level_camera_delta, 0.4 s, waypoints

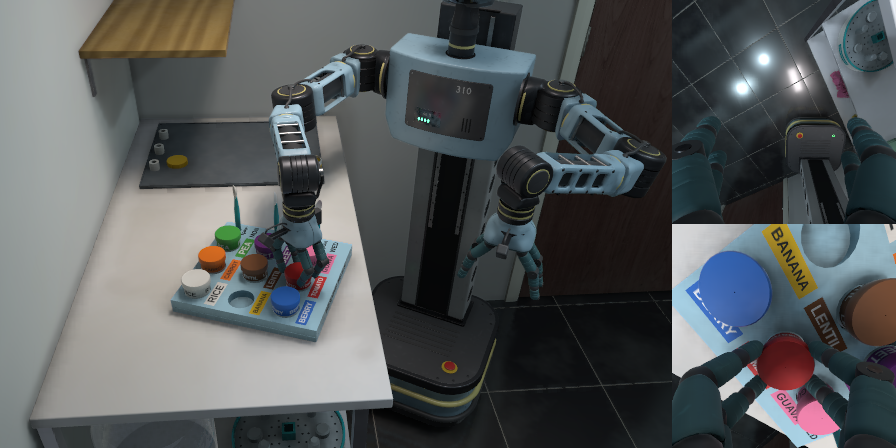R -54 790 949, 0 100 0, -69 0 72, 39, tips 20 -26 130, 19 30 131, -19 28 130, -19 -25 131. L 316 728 867, 0 100 0, -91 0 42, 112, tips 19 66 131, 19 -66 131, -19 -66 131, -19 66 131. Base. Camera 1676, 1 58 81, 100 -2 0

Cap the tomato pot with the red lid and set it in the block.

R499500501500500500485t499514496i499479494m499479494r499522492 L500500500500500500500 B500500500
